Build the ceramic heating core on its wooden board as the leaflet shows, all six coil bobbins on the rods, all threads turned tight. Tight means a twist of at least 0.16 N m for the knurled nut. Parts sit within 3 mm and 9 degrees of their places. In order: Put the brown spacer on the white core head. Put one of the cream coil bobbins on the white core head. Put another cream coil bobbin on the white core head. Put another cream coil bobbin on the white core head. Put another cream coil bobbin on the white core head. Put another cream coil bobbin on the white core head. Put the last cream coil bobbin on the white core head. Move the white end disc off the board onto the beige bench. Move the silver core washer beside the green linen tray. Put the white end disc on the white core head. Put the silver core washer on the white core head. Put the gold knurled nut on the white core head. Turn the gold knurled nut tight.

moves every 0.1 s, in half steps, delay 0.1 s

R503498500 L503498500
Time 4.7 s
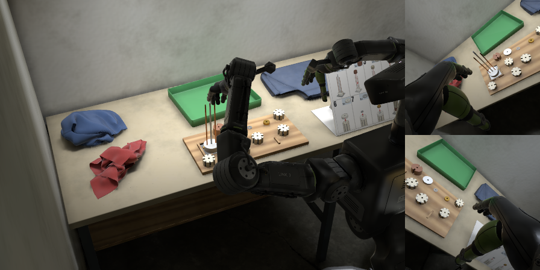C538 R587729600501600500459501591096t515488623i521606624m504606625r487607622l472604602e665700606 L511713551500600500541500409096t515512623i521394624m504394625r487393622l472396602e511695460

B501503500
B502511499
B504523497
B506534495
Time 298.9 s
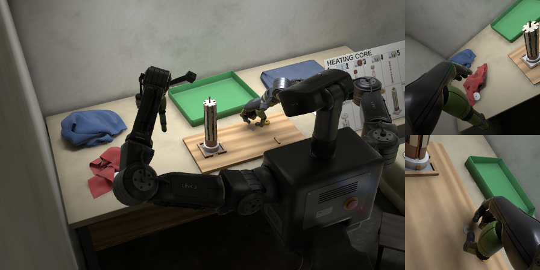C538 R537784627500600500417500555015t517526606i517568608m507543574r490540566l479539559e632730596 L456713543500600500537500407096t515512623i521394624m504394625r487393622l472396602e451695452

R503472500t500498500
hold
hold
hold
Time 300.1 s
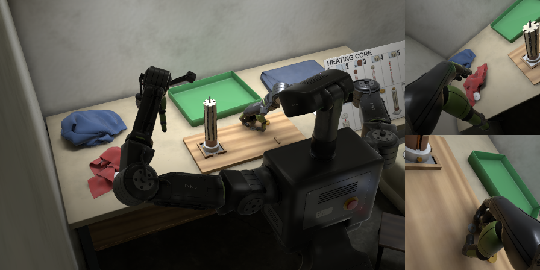C538 R537791627500600500417500555018t517524606i517570608m507543574r490540566l479539559e631733596 L456713544500600500537500407096t515512623i521394624m504394625r487393622l472396602e451695452

R501498498
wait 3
Rt501505500i501495500
hold
Ri500495500
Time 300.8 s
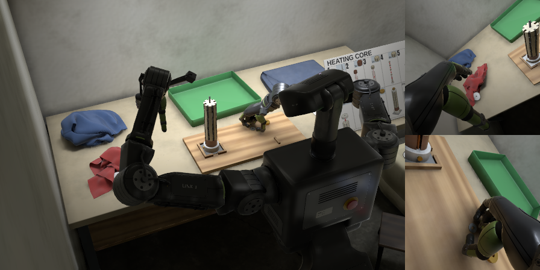C538 R537791627500600500417500555015t517526607i517568608m507543574r490540566l479539559e631733596 L456713544500600500537500407096t515512623i521394624m504394625r487393622l472396602e451695452

Rt500502500i500495500
Ri501495500
Rt499497500i500495500
Rt499496500i500495500
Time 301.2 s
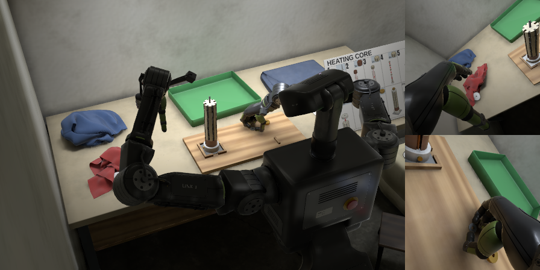C538 R537791627500600500417500555009t518529607i518562608m507543574r490540566l479539559e631733596 L456713544500600500537500407096t515512623i521394624m504394625r487393622l472396602e451695452

Ri500495500
Ri501495500
Ri501495500
Ri500495500
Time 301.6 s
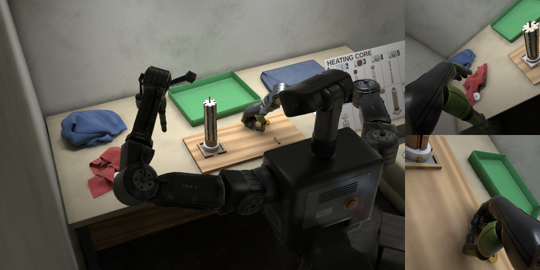C538 R537791627500600500417500555010t517525607i519556608m507543574r490540566l479539559e631733596 L456713544500600500537500407096t515512623i521394624m504394625r487393622l472396602e451695452

Rt500501500i500499500
Rt500504499i500498498m500500498r500500498l500500499
Rt501506499i501497498m500500497r500500497l500500497
Rm500500497l501500497
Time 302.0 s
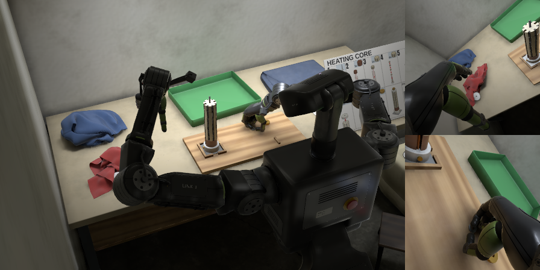C538 R537791627500600500417500555006t517528606i519553607m507544573r490540565l479539559e631733596 L456713544500600500537500407096t515512623i521394624m504394625r487393622l472396602e451695452

Rt501504500i500499501m500500502r500500501l500500501
Rt500504501
Rt500504501
Rt500505500r500500501
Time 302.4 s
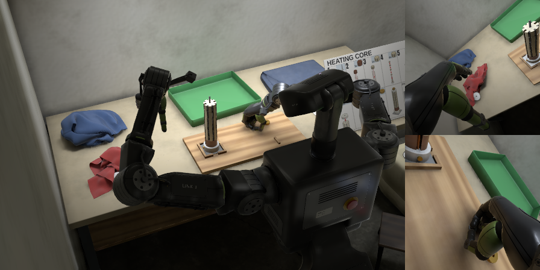C538 R537791627500600500417500555000t518534607i519551608m507543574r490540565l478539559e631733596 L456713544500600500537500407096t515512623i521394624m504394625r487393622l472396602e451695452

Rt500505500
Rt500505500
Rt500505500
Rt500505500i500499500
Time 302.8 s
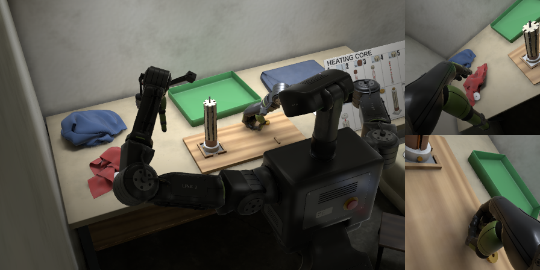C538 R537791627500600500417500555000t518539607i519552608m507543575r490540566l478539559e631733596 L456713544500600500537500407096t515512623i521394624m504394625r487393622l472396602e451695452

Rt500501499i500498499m499500499
Rt500502498i500496498m500500497r500501498l501500498
Rt501503497i501495497r500500497
R503492500t500502498i500498498r500500498
R503478500t500495500i499507500m500500501r500499500l500500501
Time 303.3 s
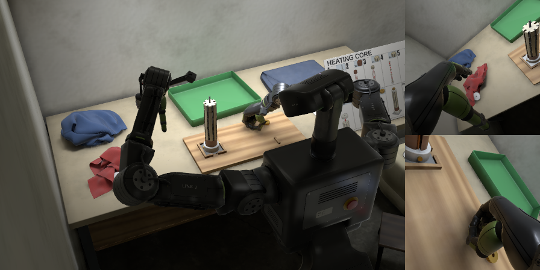C538 R537791627500600500417500555000t517540606i519551608m507544572r490540564l479539558e631733596 L456713544500600500537500407096t515512623i521394624m504394625r487393622l472396602e451695452

R504466498t500488501i498516500r500500502
R504462498t500487501i498517501m499500502l500500502
R503464500t499488501i498513500
R501466498
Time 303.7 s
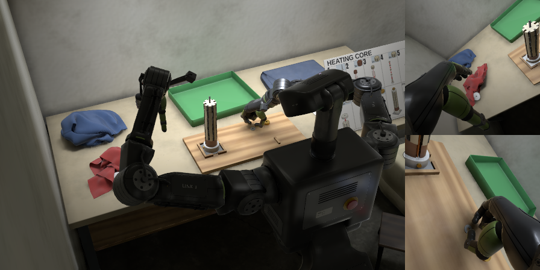C538 R538785627500600500417500555011t517529607i517566608m506544573r490540565l479539559e632730596 L456713543500600500537500407096t515512623i521394624m504394625r487393622l472396602e451695452

R501474498t500497500
R501486498t500499499
hold
hold
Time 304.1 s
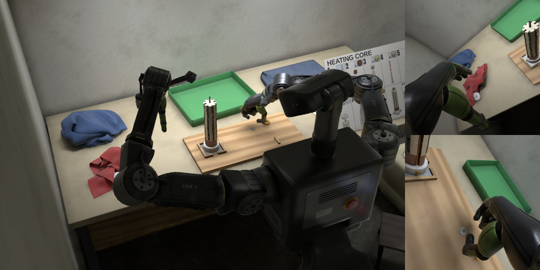C538 R537781627500600500417500555018t517524607i517570607m506544574r490540566l479539559e632728596 L456713544500600500537500407096t515512623i521394624m504394625r487393622l472396602e451695452

hold
R503514500e497500500
R503532500
R503540500
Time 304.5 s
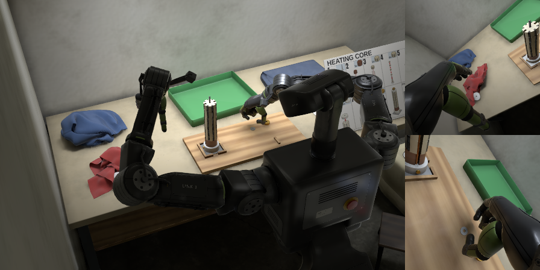C538 R537784627500600500417500555018t517524606i517570607m506544574r490540566l479539559e632729596 L456713543500600500537500407096t515512623i521394624m504394625r487393622l472396602e451695452

R501538498
R501528498
R503518500
R503508500
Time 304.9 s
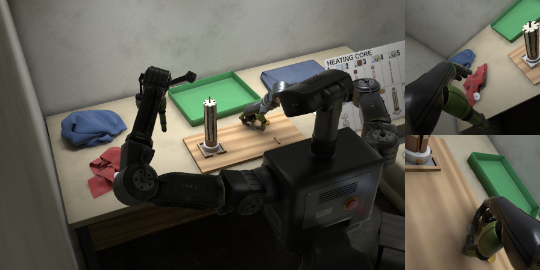C538 R537791627500600500417500555018t517524606i517570607m506544574r490540566l479539559e631733596 L456713544500600500537500407096t515512623i521394624m504394625r487393622l472396602e451695452

hold
hold
Rt501505500i501495500
hold
hold
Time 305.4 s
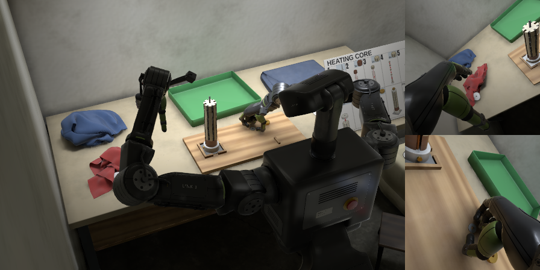C538 R537791627500600500417500555013t517527606i518567608m506544574r490540566l479539559e631733596 L456713544500600500537500407096t515512623i521394624m504394625r487393622l472396602e451695452

Rt500502500i500495500
Ri500495500
Rt500501500i500495500
Rt500503500i501495500
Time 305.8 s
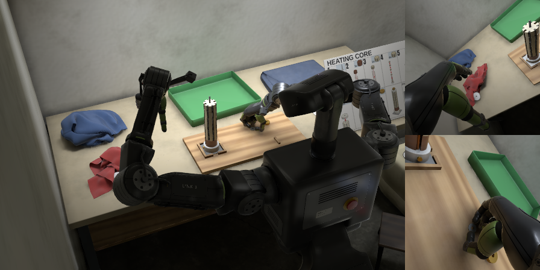C538 R537791627500600500417500555008t518529606i518562608m506543574r490540566l479539559e631733596 L456713544500600500537500407096t515512623i521394624m504394625r487393622l472396602e451695452

Rt500504500i501495500
Rt500504500i501495500
Rt500503500i500495500
Rt500503500i500495500
